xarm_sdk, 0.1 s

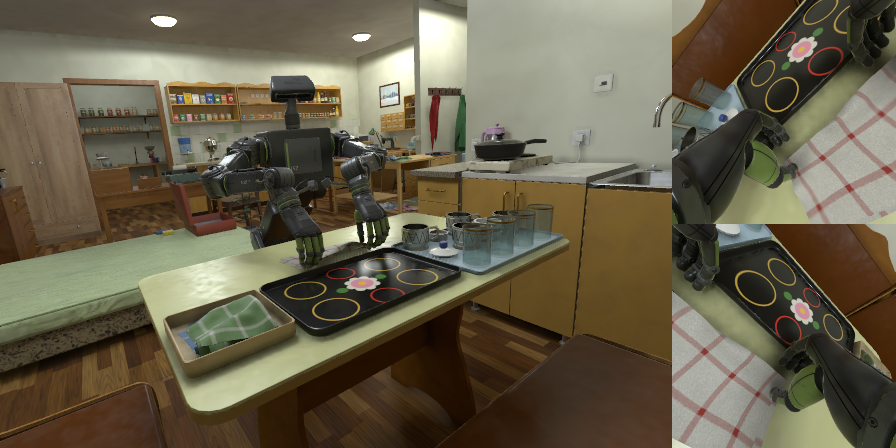R 644 -261 27, -12 -4 -99, 97 22 -13, 36, tips 15 21 124, 21 72 125, 4 72 125, -13 72 122, -27 74 110. L 627 -63 28, -13 1 -99, -99 7 13, 36, tips 15 -21 124, 21 -73 126, 4 -73 125, -13 -73 122, -27 -75 109. Base. Camera 1462 -619 328, -85 47 -23, 50 87 -7
right.set_servo_cartesian([643.8, -261.2, 27.5, -172.6, 0.6, 102.9])
right.set_gripper_position(318)
right.move_thumb(15.1, 21.3, 124.4)
right.move_index(20.9, 72.1, 124.9)
right.move_middle(4.1, 72.3, 125.4)
right.move_ring(-12.6, 72.5, 121.5)
right.move_little(-27.3, 74.3, 109.7)
left.set_servo_cartesian([626.7, -62.9, 28.0, 172.7, 0.1, -93.9])
left.set_gripper_position(321)
left.move_thumb(14.8, -21.4, 124.2)
left.move_index(21.3, -72.6, 125.5)
left.move_middle(4.0, -72.5, 125.2)
left.move_ring(-12.8, -72.5, 121.6)
left.move_little(-27.2, -74.7, 108.8)
base.move(0.0, 0.0, 0.0)

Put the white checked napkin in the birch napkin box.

right.set_servo_cartesian([644.6, -261.2, 26.8, -172.6, 0.7, 102.9])
right.set_gripper_position(324)
right.move_thumb(15.2, 20.8, 124.4)
right.move_index(20.9, 72.3, 124.9)
right.move_middle(4.2, 72.5, 125.4)
right.move_ring(-12.5, 72.4, 121.2)
right.move_little(-27.3, 74.1, 109.6)
left.set_servo_cartesian([626.8, -62.2, 27.8, 172.7, 0.2, -93.9])
left.move_thumb(15.0, -20.9, 124.2)
left.move_index(21.3, -72.9, 125.5)
left.move_middle(4.1, -72.8, 125.1)
left.move_ring(-12.8, -72.3, 121.5)
left.move_little(-27.1, -75.0, 108.7)
base.move(-0.1, -0.1, 0.0)
